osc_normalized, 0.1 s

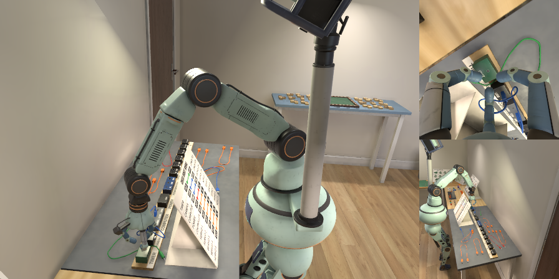R 463 213 72, 0 0 -100, 50 -87 0, 29, tips 0 -22 132, 19 11 132, -19 11 133. Base. Camera 190 1021 843, 6 -91 -41, -100 -8 4

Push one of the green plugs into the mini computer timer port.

[-0.001, -0.001, 0.057, 0.000, 0.000, 0.000, 0.59, 0.000, 0.000, 0.000, 0.000, 0.000, 0.000, 0.000, 0.000, 0.000, 0.000, 0.000, 0.000]
